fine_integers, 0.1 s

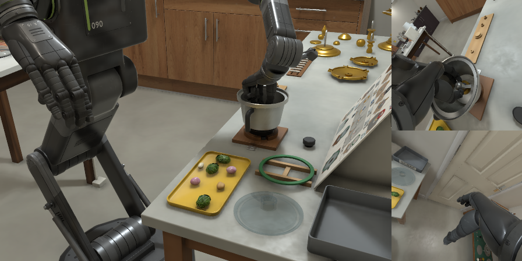R 425 -379 320, 0 0 -100, 100 0 0, 96, tips 15 -12 123, 21 106 124, 4 106 125, -13 107 122, -28 104 102. L 411 238 92, 0 0 -100, 91 -41 0, 19, tips 16 -29 124, 24 -63 125, 7 -64 125, -10 -43 55, -22 -42 51. Base. Camera 991 -700 584, -59 67 -46, 76 65 -3
42450,-37941,31956,-22183,-22218,29,9600,1495,-1204,12306,2111,10565,12424,395,10633,12532,-1254,10668,12163,-2815,10436,10223,41093,23759,9155,26355,17078,-30,1928,1570,-2923,12422,2440,-6335,12495,663,-6367,12493,-977,-4286,5548,-2186,-4174,5055,0,0,0

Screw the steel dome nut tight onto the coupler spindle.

42460,-37927,31957,-22181,-22215,22,9600,1492,-1200,12307,2112,10562,12425,393,10631,12533,-1256,10666,12164,-2816,10434,10224,41079,23762,9151,23820,20484,-28,2219,1570,-2824,12422,2440,-6635,12495,663,-6667,12493,-1001,-4257,5604,-2113,-4095,5130,-3,-2,-1
